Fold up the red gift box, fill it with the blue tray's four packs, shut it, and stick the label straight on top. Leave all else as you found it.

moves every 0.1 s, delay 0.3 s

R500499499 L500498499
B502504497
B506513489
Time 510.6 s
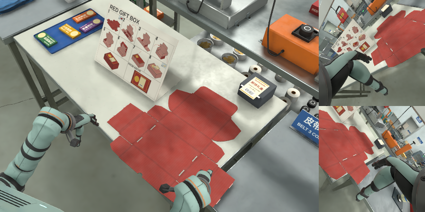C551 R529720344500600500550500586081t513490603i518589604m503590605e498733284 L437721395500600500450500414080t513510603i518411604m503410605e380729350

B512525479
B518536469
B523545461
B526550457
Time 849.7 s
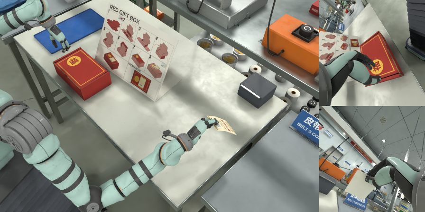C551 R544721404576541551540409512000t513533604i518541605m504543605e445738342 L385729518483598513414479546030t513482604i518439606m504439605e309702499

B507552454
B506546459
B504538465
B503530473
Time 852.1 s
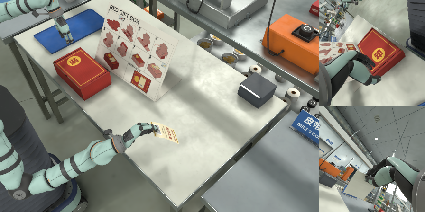C551 R493722403584538539540408504000t514532604i520540605m503543605e382744356 L388730533487598517429479568030t513482604i518439606m504439605e309702540

R472499536500493498500 L500500498
R471498536500493498500 L500500498
R471498536501493499500 L501499498
R471498536501493499500 L501499497
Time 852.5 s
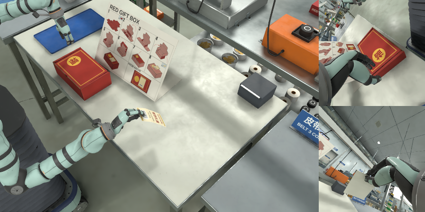C551 R480723419580536547537407507000t514532604i520540605m503543605e376747362 L388730532487598517429479567030t513482604i518439606m504439605e310703539

R471498536501493499500 L500500497
R471499535500493499500 L500500498
R470498535500493499500 L501500498500499499500
R470498535500493499500 L501499497
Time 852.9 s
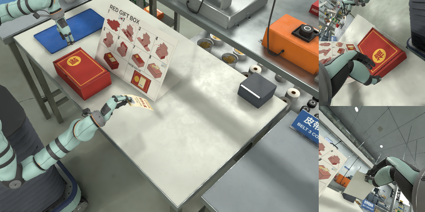C551 R468722436576534555535407510000t514532604i520540605m503543605e370749369 L389731532487598517429479567030t513482604i518439606m504439605e311703539

R470498535500493499500 L500499497
R470498534500493499500 L500500497
R470499534500493500500 L501500497
R469499534499493500500 L501500497
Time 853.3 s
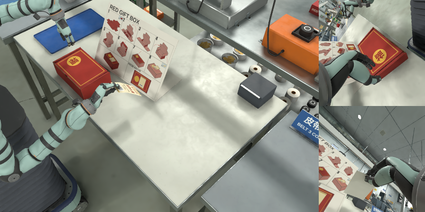C551 R455722452571533563532406513000t514532604i520540605m503543605e364750375 L390731531488598516428480567030t513482604i518439606m504439605e311703539

R468499533499493500500e495500510
R468499532499493501500t502511496i496491496e497500509 L500499498
R469499532499493501500e498500510 L501499497
R468500532499493501500e499499510 L501500497500499500500
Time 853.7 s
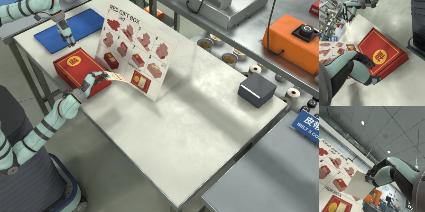C551 R443722466565533568530406516000t514532604i520540605m503543605e359750382 L390732530488598517428480567030t513482604i518439606m504439605e311704538

R467501532498493502500i501493497e500499509 L501500497
R467501531498493502500e502500509 L501500497
R467501530498494502500e505500509 L501500497
R466501530498494502500e510501509 L501500497
